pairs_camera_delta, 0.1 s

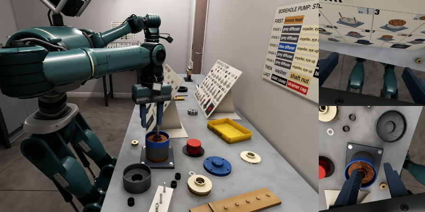R -25 50 612, -2 93 37, -92 12 -38, 41. L -34 -187 946, -1 93 37, 1 37 -93, 110. Base. Camera 457, 1 -93 -37

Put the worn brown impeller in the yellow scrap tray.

R: position x=+13 y=-25 z=+32 rotation rx=+0.1 ry=+0.1 rz=-0.1 | L: position x=+0 y=+0 z=+0 | base forward=+0 left=+0 turn_left=+0.0
